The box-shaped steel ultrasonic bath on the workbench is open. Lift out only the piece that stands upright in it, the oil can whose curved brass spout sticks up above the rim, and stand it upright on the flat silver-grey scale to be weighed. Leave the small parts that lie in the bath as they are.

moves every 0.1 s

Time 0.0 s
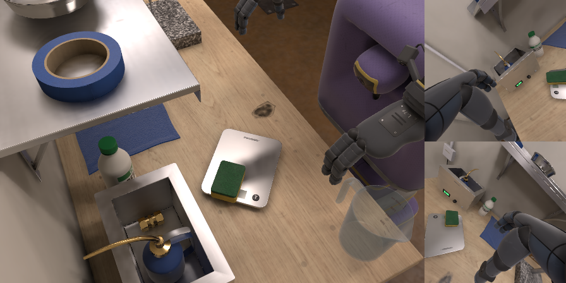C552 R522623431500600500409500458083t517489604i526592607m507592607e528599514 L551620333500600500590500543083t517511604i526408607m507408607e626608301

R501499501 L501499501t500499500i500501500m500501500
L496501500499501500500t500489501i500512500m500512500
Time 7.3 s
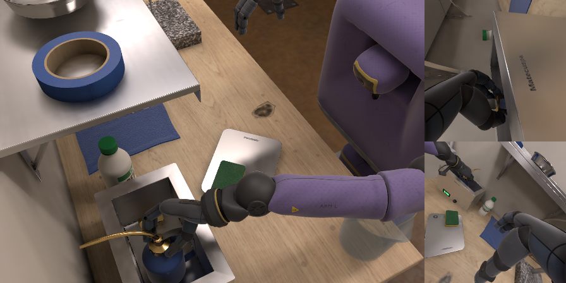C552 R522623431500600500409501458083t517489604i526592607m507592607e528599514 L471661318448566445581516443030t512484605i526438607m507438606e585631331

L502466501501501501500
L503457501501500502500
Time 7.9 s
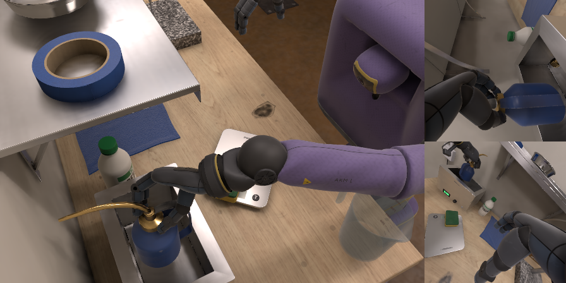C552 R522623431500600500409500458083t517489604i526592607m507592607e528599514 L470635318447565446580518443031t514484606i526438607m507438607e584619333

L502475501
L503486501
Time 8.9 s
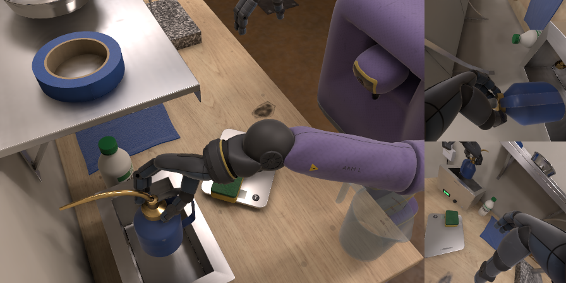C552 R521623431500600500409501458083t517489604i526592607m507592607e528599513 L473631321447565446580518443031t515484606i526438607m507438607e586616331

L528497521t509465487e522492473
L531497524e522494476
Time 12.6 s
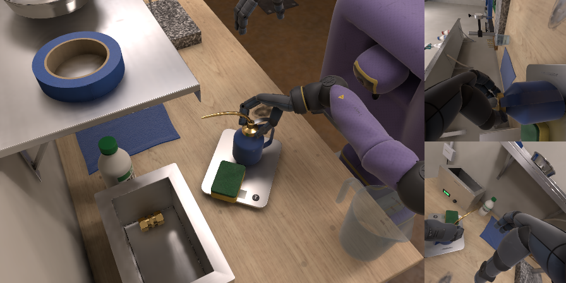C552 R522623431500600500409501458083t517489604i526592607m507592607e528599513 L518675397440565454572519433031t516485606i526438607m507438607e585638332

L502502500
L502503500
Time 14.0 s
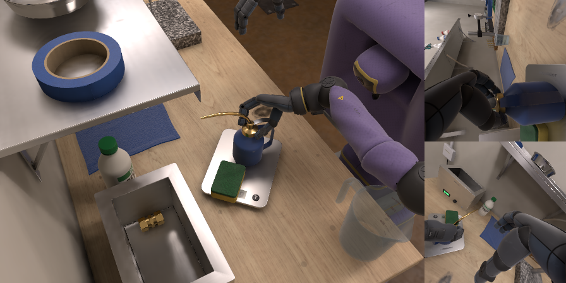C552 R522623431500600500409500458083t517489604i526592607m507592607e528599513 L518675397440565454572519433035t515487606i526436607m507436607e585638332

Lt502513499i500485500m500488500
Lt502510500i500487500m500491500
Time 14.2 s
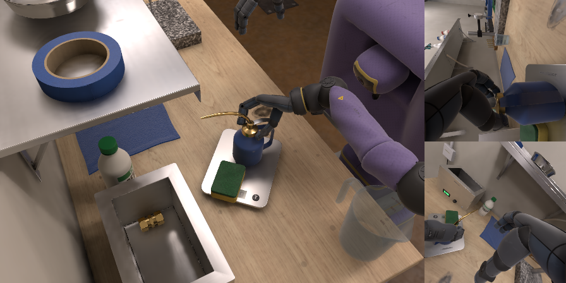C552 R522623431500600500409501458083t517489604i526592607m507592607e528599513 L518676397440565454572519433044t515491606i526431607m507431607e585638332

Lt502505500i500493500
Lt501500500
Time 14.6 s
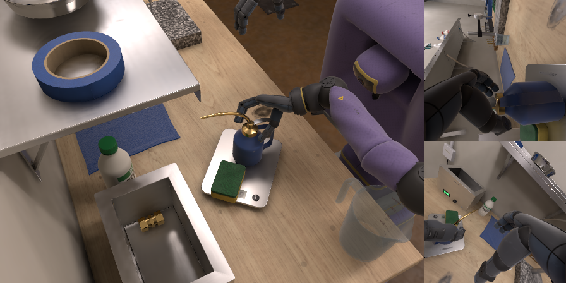C552 R522623431500600500409501458083t517489604i526592607m507592607e528599513 L518676397440565454572519433056t517496605i526425607m507425607e585638332

L502492500t500499500
L502486500
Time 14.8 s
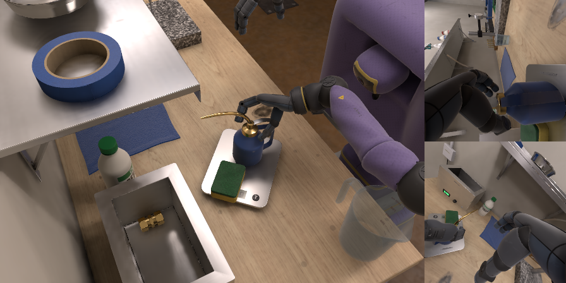C552 R522623431500600500409501458083t517489604i526592607m507592607e528599513 L518675397440565454572519433055t517495605i526425607m507425607e585638332

L503477500
L504469500
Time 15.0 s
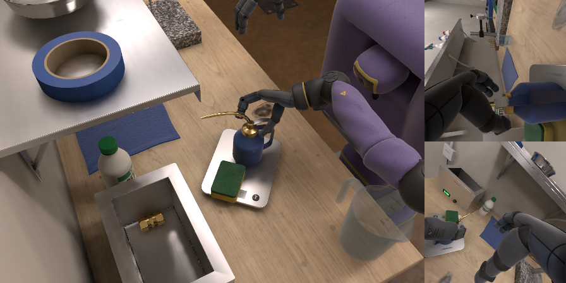C552 R522623431500600500409501458083t517489604i526592607m507592607e528599513 L518670397440565454572519433055t517495605i526425607m507425607e585635332

L506462502e499476498
L511458503e499472499
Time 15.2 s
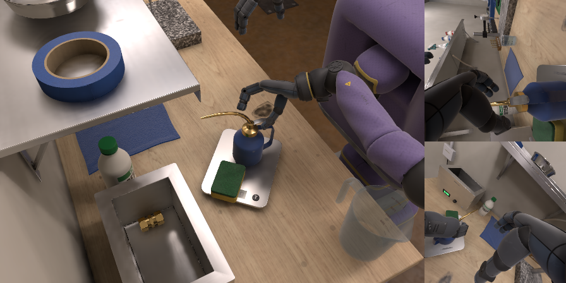C552 R522623431500600500409501458083t517489604i526592607m507592607e528599513 L519664398440565454572519433055t517495605i526425607m507425607e585630331

L519458505499500500500
L525462507
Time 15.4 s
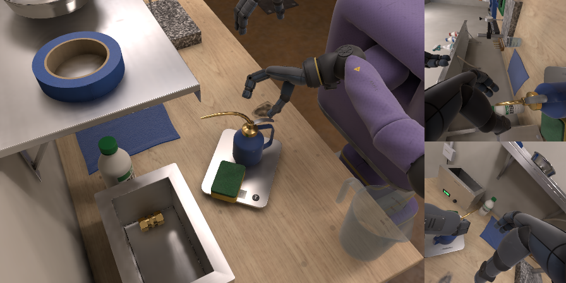C552 R522623431500600500409501458083t517489604i526592607m507592607e528599513 L521655398440565454572519433054t517495605i526425607m507425607e585624331

L528470508
L528478508
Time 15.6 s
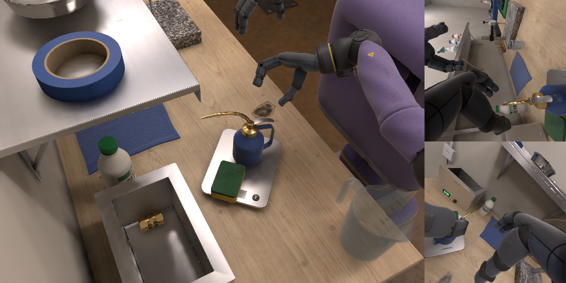C552 R522623431500600500409500458083t517489604i526592607m507592607e528599513 L528646401440565454571518433054t517495605i526425607m507425607e585620332

L524485507
L518490505
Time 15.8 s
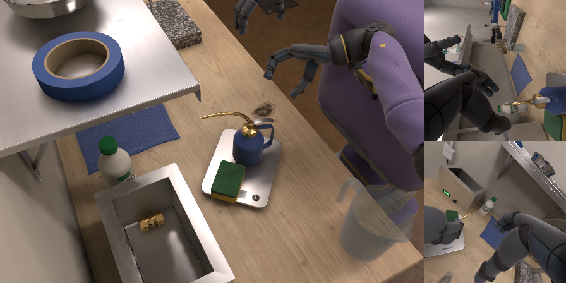C552 R522623431500600500409500458083t517489604i526592607m507592607e528599513 L534643402440565454572518433054t517495605i526425607m507425607e584618333

L510494502
Le501495500
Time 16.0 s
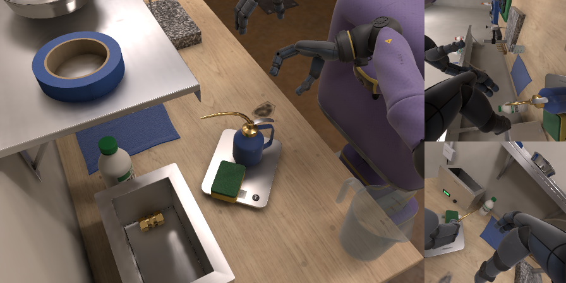C552 R522623431500600500409500458083t517489604i526592607m507592607e528599513 L536642403440565454572518433054t517495605i526425607m507425607e584618333

L501499500
hold
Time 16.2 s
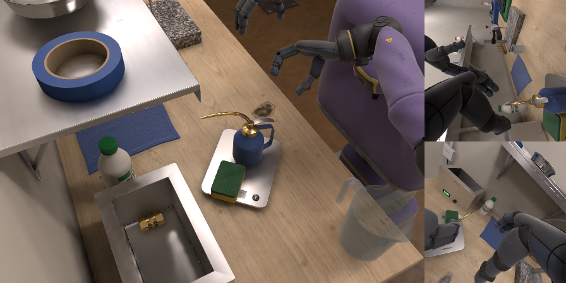C552 R522623431500600500409500458083t517489604i526592607m507592607e528599513 L536642403440565454572518433054t517495605i526425607m507425607e584616333

hold
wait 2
L501500500
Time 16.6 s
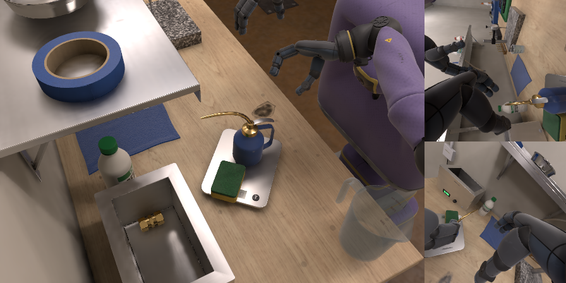C552 R522623431500600500409501458083t517489604i526592607m507592607e528599513 L536642403440565454572518433054t517495605i526425607m507425607e584616333

hold
hold
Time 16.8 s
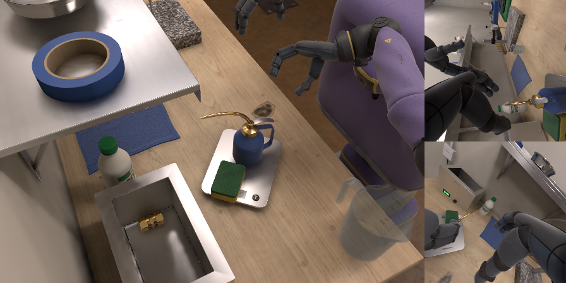C552 R522623431500600500409501458083t517489604i526592607m507592607e528599513 L536642403440565454572518433054t517495605i526425607m507425607e584617333

hold
hold
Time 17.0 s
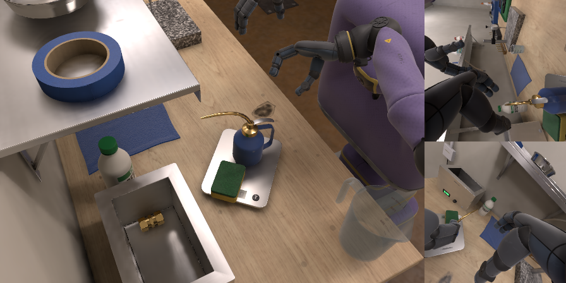C552 R522623431500600500409501458083t517489604i526592607m507592607e528599513 L535642403440565454572518433054t517495605i526425607m507425607e584617333

hold
hold
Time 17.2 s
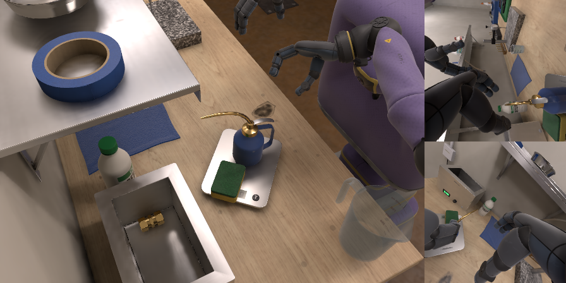C552 R522623431500600500409501458083t517489604i526592607m507592607e528599513 L536642403440565454572518433054t517495605i526425607m507425607e584617333

hold
hold
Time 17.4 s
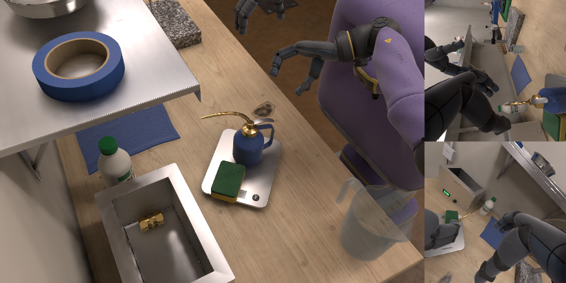C552 R522623431500600500409501458083t517489604i526592607m507592607e528599513 L536642403440565454572518433054t517495605i526425607m507425607e584617333

done
